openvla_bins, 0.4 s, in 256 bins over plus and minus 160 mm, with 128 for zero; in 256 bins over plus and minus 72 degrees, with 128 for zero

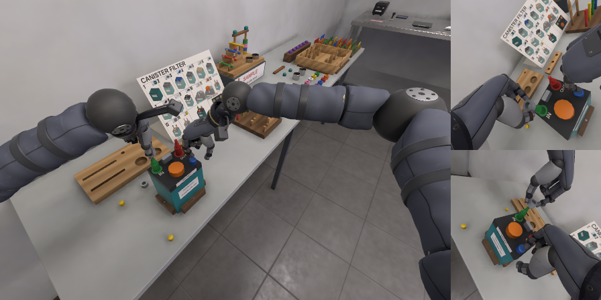R -78 15 585, 0 70 71, -98 -13 13, 17, tips 15 24 124, 15 70 125, 7 43 74, -10 40 66, -22 39 60. L -207 -2 535, 0 70 72, 33 68 -66, 11, tips 15 -27 124, 16 -62 125, 7 -45 63, -10 -42 56, -22 -41 51. Base. Head -6 46. Camera 622, 0 -70 -72

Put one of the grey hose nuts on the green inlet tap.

128 128 128 128 128 128 47 128 128 128 128 128 128 128 128 128 128 128 128 128 128 128 127 132 133 127 128 128 0 128 128 128 128 128 128 128 128 128 128 128 128 128 128 128 128 128 128 128 128
